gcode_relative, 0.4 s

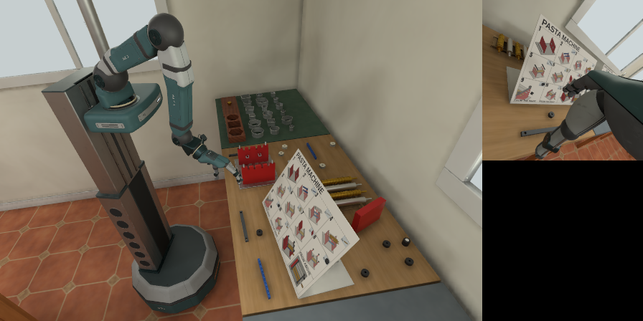R 475 -115 187, 27 -4 -96, 90 -35 26, 96, tips 15 -12 123, 21 106 124, 4 106 125. Base. Camera 694 -839 865, -17 77 -62, 98 16 -8

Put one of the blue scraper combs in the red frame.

G91 G1 X73.0 Y36.3 Z39.9 A2.3 B5.5 C6.0 S96.0
